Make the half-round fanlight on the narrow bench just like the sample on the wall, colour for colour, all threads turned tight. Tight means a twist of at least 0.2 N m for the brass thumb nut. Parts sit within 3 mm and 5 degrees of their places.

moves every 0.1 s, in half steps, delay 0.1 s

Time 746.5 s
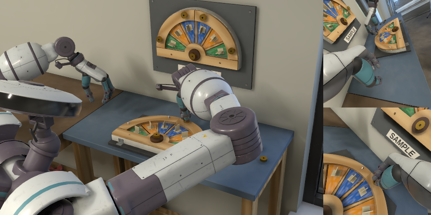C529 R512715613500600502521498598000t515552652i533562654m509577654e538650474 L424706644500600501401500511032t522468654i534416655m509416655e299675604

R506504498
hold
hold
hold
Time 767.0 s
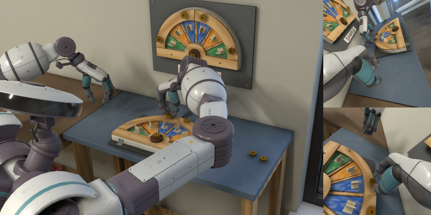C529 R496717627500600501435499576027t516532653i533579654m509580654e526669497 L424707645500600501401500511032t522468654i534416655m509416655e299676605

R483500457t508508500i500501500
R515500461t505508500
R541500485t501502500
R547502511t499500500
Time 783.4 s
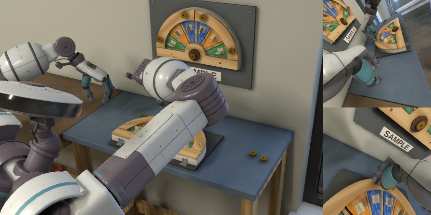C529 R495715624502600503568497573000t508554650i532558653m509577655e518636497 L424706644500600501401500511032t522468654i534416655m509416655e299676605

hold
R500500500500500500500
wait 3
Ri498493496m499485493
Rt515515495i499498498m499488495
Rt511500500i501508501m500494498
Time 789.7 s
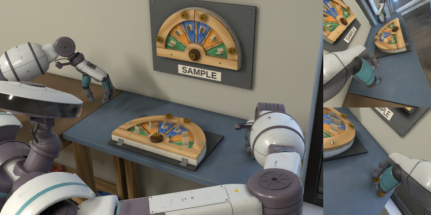C529 R570729567501600502503498600017t521540653i534577655m509577654e552664428 L424706644500600501401500511032t522468654i534416655m509416655e299676605

hold
R492486501500498500500
R480470503500496500500e498480500
R451458506500492500500e496470498
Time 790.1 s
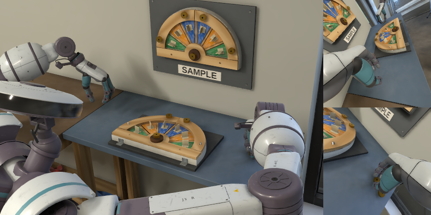C529 R569727567501600502503498600017t522540653i534577654m509577654e552664428 L424706644500600501401500511032t522468654i534416655m509416655e299676605

R423460508500488500500e496472500
R403466511500484502500e498480506 Le500502500
R399470513500484502500e497482508
R399472511500484502500e497482512
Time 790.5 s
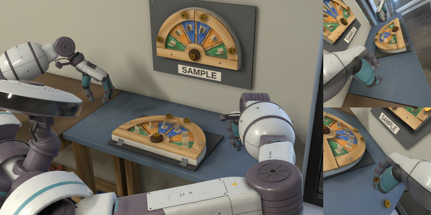C529 R553720569501600502494498600017t522540653i534577654m509577654e551659428 L424706644500600501401500511032t522468654i534416655m509416655e299675604

R399468511500484500500e495476512
R405472509500484502500 Le500500500
R413476510500486502500
R429488507498488502500e497488520
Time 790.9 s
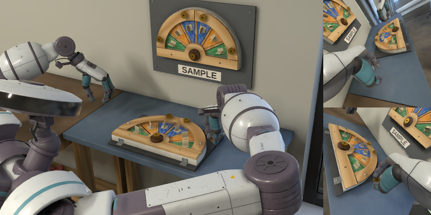C529 R533714571500600502483498598017t522540653i534577654m509577654e550655431 L424706644500600501401500511032t522468654i534416655m509416655e299675604

R445486508500490502500
R466500504500494502500
R484510501
hold
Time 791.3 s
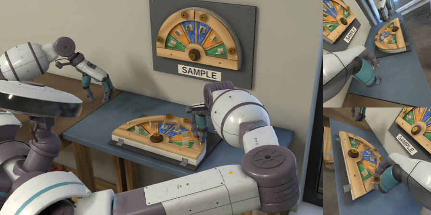C529 R523713572500600502477498597017t522540653i534577654m509577654e550653434 L424706644500600501401500511032t522468654i534416655m509416655e299676605

hold
R500500500
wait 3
R502502500
R502502498500500498500
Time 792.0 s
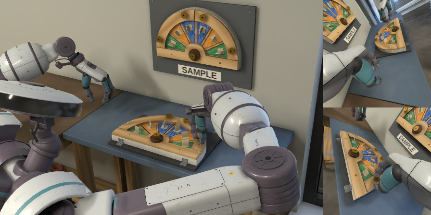C529 R523714572499600502477498597017t522540653i534577654m509577654e550654434 L424706644500600501401500511032t522468654i534416655m509416655e299676605

R502502498
hold
R502504500
R502508500
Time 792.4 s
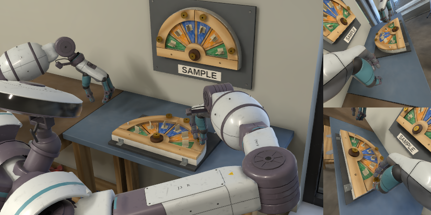C529 R523714572500600502477498597017t522540653i534577654m509577654e550654434 L424706644500600501401500511032t522468654i534416655m509416655e299676604

R500510500
R500508500
R500508500
R500508500
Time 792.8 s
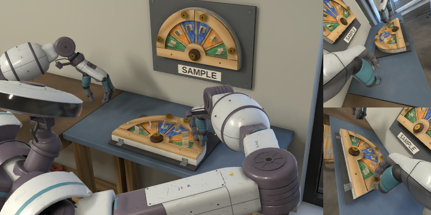C529 R524716572500600502477498597017t522540653i534577654m509577654e550655434 L424706644500600501401500511032t522468654i534416655m509416655e299676605

R500508500
R500508500
R500500500
hold
Rt500510497m500495498
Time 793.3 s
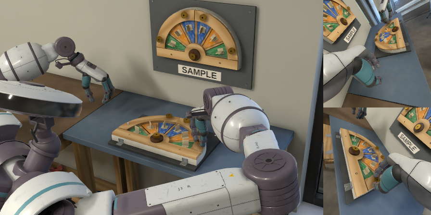C529 R523716572500600502477498597016t522540653i534576654m508577654e550655433 L424706644500600501401500511032t522468654i534416655m509416655e299676604

hold
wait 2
R500502500500518500500
R500504500500538500500
R498504500500552500500
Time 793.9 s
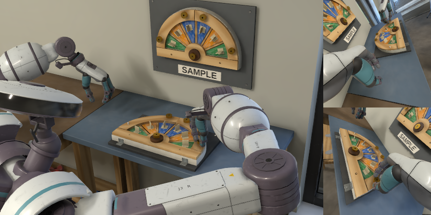C529 R523716572500600502481498598017t521540653i534576654m509577654e550654433 L424706644500600501401500511032t522468654i534416655m509416655e299676605

R498506500500556500500e490454505
R500506500500556500500
R500506500500552498500t501508498i499496499m500496498
R500506500500534498500t500503500i500499500m500499500
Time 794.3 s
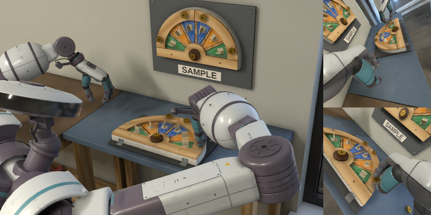C529 R523716572501600502519498598016t520540653i534576654m509577654e548646434 L424706644500600501401500511032t522468654i534416655m509416655e299676604

Rt500499500i500501500m500501500
hold
Rt500499500i500501500m500501500
R500502500500500500500i500501500m500501500
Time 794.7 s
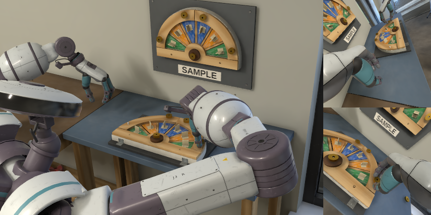C529 R523717572502600502534498594019t520538653i534578654m509578654e548644436 L424706644500600501401500511032t522468654i534416655m509416655e299676605

R498500502t500499500i500501500m500502500
R491500509i500501500m500501500
R485500519t501499500
R482500523e494494528
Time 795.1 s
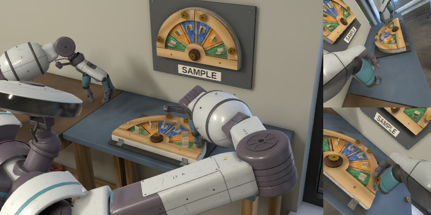C529 R522717573502600502534498594023t520536653i534579654m509580654e548644436 L424706644500600501401500511032t522468654i534416655m509416655e299676604

R483500519t501501499e494492522
R480500493t501502499e498492498
R480500466500500500500t501502499
R505498458t501500500
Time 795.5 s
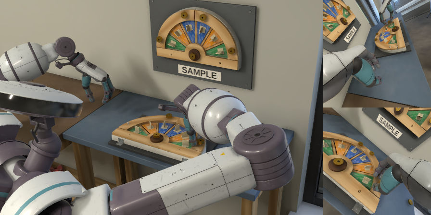C529 R518717574502600502534498594023t521537652i534579654m509580654e547643440 L424707645500600501401500511032t522468654i534416655m509416655e299676605

R535498466t500499501i500501500
R554502474m499491498
R555504482m499486496e504504470
R546504507i498494499m499488496e500500502
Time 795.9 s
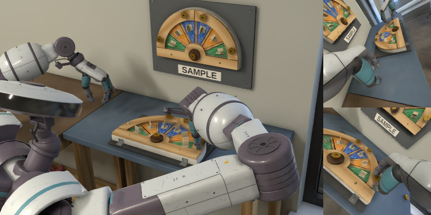C529 R524717569502600502533497594030t521536653i536588656m509583655e548645433 L424707645500600500401500511032t522468654i534416655m509416655e299676604

R530502534i497489498m500498499
R495500542i498491498m500502501
R465500534i499498500m500504502
R450500522i500502501
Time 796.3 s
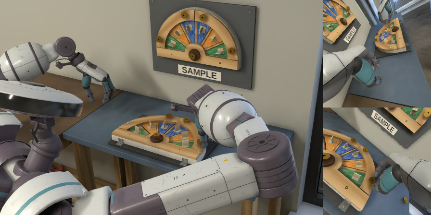C529 R528717574501600501534498594024t518534653i533578654m509579654e548645436 L425706644500600501401500511032t522468654i534416655m509416655e299676604

R445500512t506503500e492488529
R453500491t510508499e496486504
R470502466t507509499
R507500458t501502500
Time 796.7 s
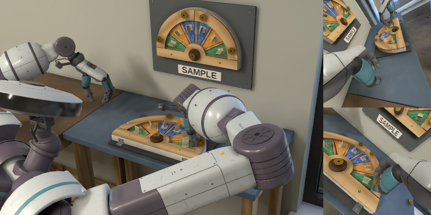C529 R518717574502600502534498594025t522535653i533580655m509580655e547643440 L424707645500600501401500511032t522468654i534416655m509416655e299676604

R537498465
R554502474t498498500m500493497
R555502482t499499500m499487496e504506470
R545502509i499494498m500489496e500500500
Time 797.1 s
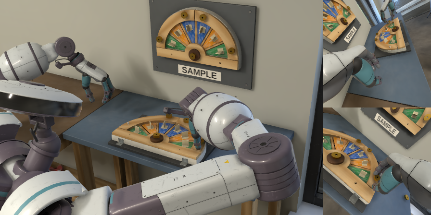C529 R524717569502600502533497594030t522536653i535589656m509584655e548644433 L424707645500600501401500511032t522468654i534416655m509416655e299676604

R530502534i498489497m500498499e496498534
R495500542i499492498m500502501
R467500534i500499500
R450500522i500501501
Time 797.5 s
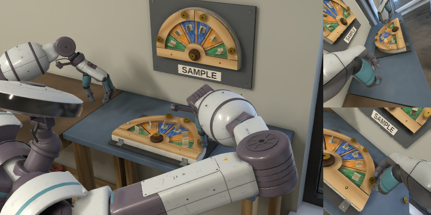C529 R528717574501600501534498594025t519534653i534578654m509580654e548644436 L425706644500600501401500511032t522468654i534416655m509416655e299676605

R445500512i500502501
R453500491t509509499e496488504
R472502466t506509499
R505500458t501502500
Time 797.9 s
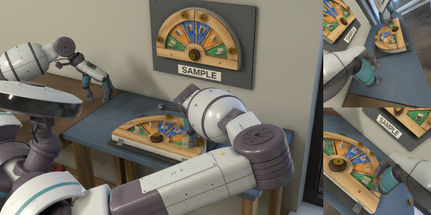C529 R518717574502600502534498594025t522535653i534580655m509580654e547643440 L424707645500600501401500511032t522468654i534416655m509416655e299676604

R535500464t499499500
R554502474
R557502482m499487497
R545502509m500489497e500500502
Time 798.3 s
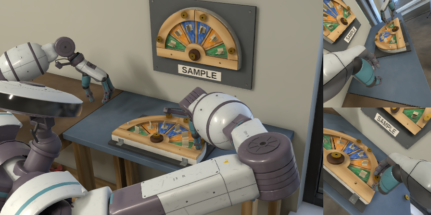C529 R524717569502600502533497594030t522536653i536588656m509584655e548644433 L424707645500600501401500511032t522468654i534416655m509416655e299676604

R530502534i498489498m500497499
R495500542i498492498m500502500
R465502534i500499499
R450500522i500502500
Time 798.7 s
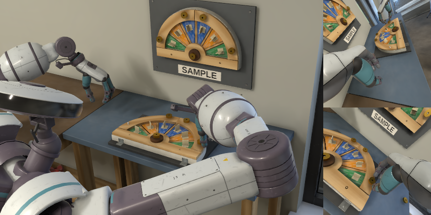C529 R528717574501600501534498594025t519534653i533578654m509580654e548645436 L425706644500600501401500511032t522468654i534416655m509416655e299676605

R447500516e492488531
R463500513t509509500
Rt506509499
Rt501503499
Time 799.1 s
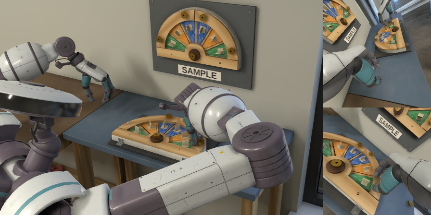C529 R519717577502600502534498594025t522535653i533581654m509581654e546643442 L424706644500600501401500511032t522468654i534416655m509416655e299676604

Rt499499500
hold
hold
hold
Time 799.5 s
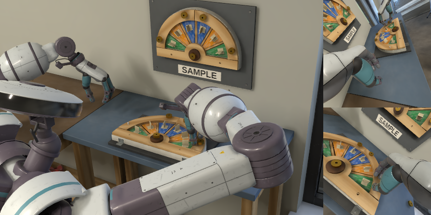C529 R520717577502600502534498594025t522535653i533581654m509581654e546643442 L424706644500600501401500511032t522468654i534416655m509416655e299676604

hold
R490500477
R485500455
R505498454
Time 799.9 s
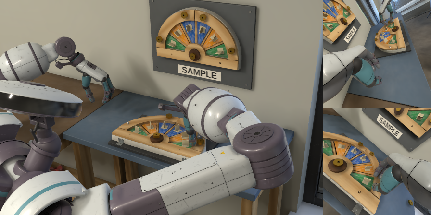C529 R518717574502600502534498594025t522535653i533581654m509581654e547643441 L424707645500600501401500511032t522468654i534416655m509416655e299676604

R535500466t499500500
R554504476m499491498e505504464
R557504482m498487497e502500474
R546502507i499494499m499488497
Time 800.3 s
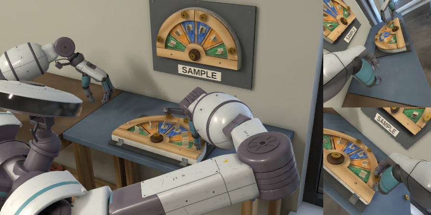C529 R524717569502600502533497594031t521535653i535588656m509584655e548644433 L424707645500600500401500511032t522468654i534416655m509416655e299676604

R530502534i498489498m500497499
R495502542i499492499m500502500
R465502536i500499500
R450500522m500502501e491488535
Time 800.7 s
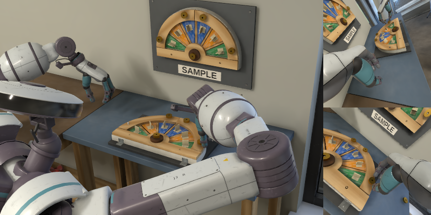C529 R528717574501600501534498594025t519534653i533578654m509579654e548645436 L425706644500600501401500511032t522468654i534416655m509416655e299676605

R445500512t506503500i500502500
R453500491t511508499
R470502468t507509499
R507500458t501502500
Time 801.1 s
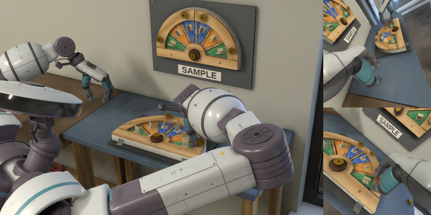C529 R518717574502600502533498594025t522535653i533580654m509581655e547643440 L424707645500600501401500511032t522468654i534416655m509416655e299676604

R537498465e505500458
R554502474t498498500
R555502482m499488496
R546502507m500489496
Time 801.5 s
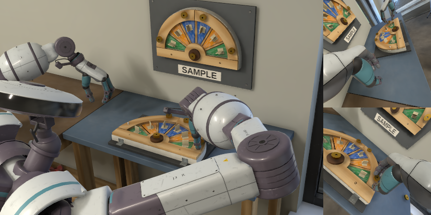C529 R524717569502600502533497594030t522535653i535588656m509584656e548643433 L424707645500600501401500511032t522468654i534416655m509416655e299676604

R530502534i498489498m500497499
R495502542i499492499m500501501e493492546
R465502534i500499500m500503501e491488543
R450498522
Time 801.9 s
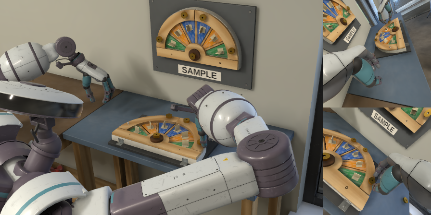C529 R528717574501600501534498594025t519533653i533578654m509579654e548644436 L425706644500600501401500511032t522468654i534416655m509416655e299676605

R445500512t506504500i500502500
R455500491t508509499
R472502466t504508499
R507500458t500502500e505496458
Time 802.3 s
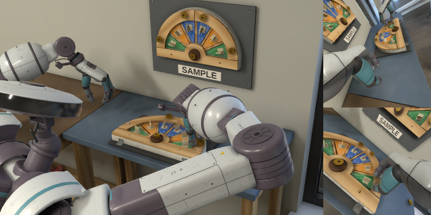C529 R518717574502600502534498594025t522535653i533580654m509581654e547643441 L424707645500600501401500511032t522468654i534416655m509416655e299676604

R537498465t499499500
R554502474m499493498
R555504482t499499500m499488497
R546504507m499489497
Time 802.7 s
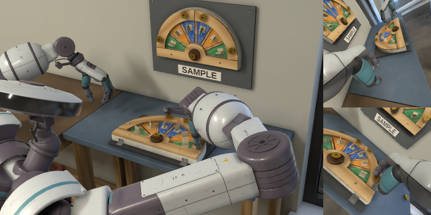C529 R524716569502600502533497594031t522535653i535588656m509584655e548643433 L424707645500600501401500511032t522468654i534416655m509416655e299676604

R530504534i498489498m500497499e496498534
R495502542i499492499m500501500
R465500534i500499500m500503501
R450498522
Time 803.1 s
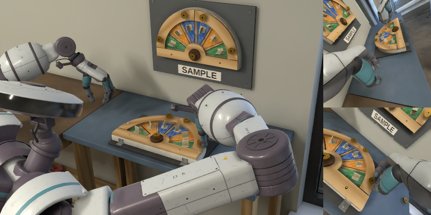C529 R528717574501600501534498594025t519534653i533578654m509579654e547644436 L425707644500600501401500511032t522468654i534416655m509416655e299676605

R445500512t506504500
R455500491t509509500i500501500
R472502466t506509499e502492472
R507500458t501502500e505496458
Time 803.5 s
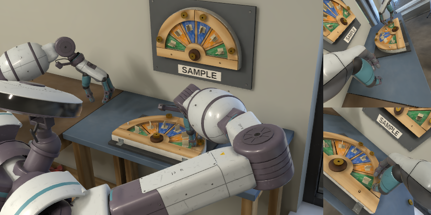C529 R518717574502600502534498594025t522535653i534580654m509581654e547643440 L424707645500600501401500511032t522468654i534416655m509416655e299676604

R535498464t499499500e505502462
R554502474m500493498e507508460
R554504478m499488496e504508470
R539504485m499489496
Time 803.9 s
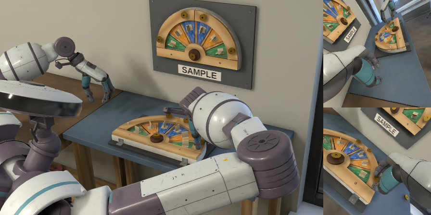C529 R524716569502600503533497594030t522536653i535588656m509584655e548643433 L424707645500600501401500511032t522468654i534416655m509416655e299676604

R519504489i498489498m500497499
Ri498488498m500501501
Ri498487498m500503502
Ri498487498m500502501
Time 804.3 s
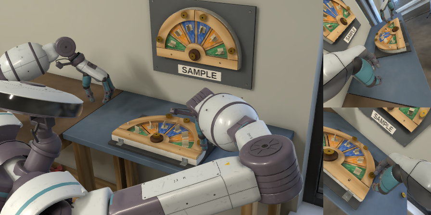C529 R528716567502600502534497594027t522536653i534587656m509579654e548643430 L425706644500600501401500511032t522468654i534416655m509416655e299676605

Ri499487497
Ri499486497
hold
Ri500486497
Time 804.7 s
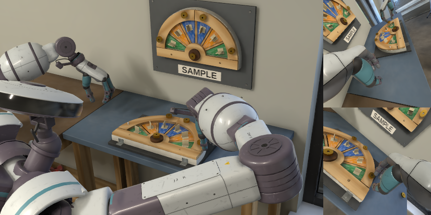C529 R528716567502600502534497594026t522535653i533584655m509580654e548643430 L424707644500600501401500511032t522468654i534416655m509416655e299676605

Ri500486496
hold
R494504500i499486496
R499502520
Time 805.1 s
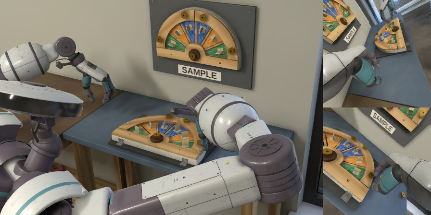C529 R529717568502600502535497594025t522535653i534582655m509580654e548643430 L425707645500600501401500511032t522468654i534416655m509416655e299676605

R501502540
R485502543
R463502533i500498499e493494542
R452500523i501507502e491488535
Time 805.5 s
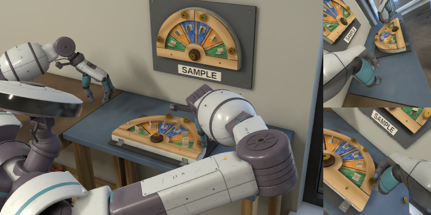C529 R528717573501600501534498594020t521535653i533570652m509581654e548644436 L424706644500600501401500511032t522468654i534416655m509416655e299676604

R445500514i501510503
R453502491t509509499i501509502
R470502466t506509499i500505501
R507500456t501502500
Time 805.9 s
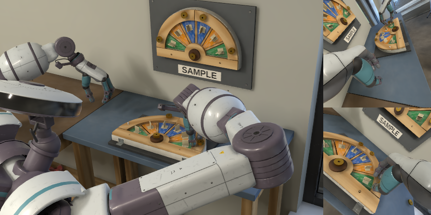C529 R518717574502600502534498594024t522535653i534579654m509581654e546642441 L424707645500600501401500511032t522468654i534416655m509416655e299676604

R537498465t499499501e505502460
R554502474t498498500e505504464
R555502484m499487496e504504470
R545504509m499489496e502506500
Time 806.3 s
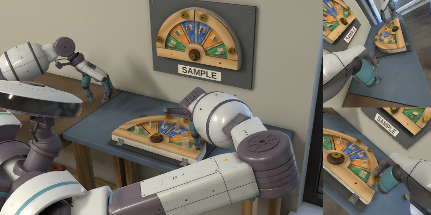C529 R524716569502600502533497594031t522535653i536588656m509584656e548643433 L424707645500600501401500511032t522468654i534416655m509416655e299676604

R532504532i498490498m500497499e498506534
R497504542i499492499m500501501e495500546
R467502534i500499500m500503501e493494540
R450500522m500502501e491488535
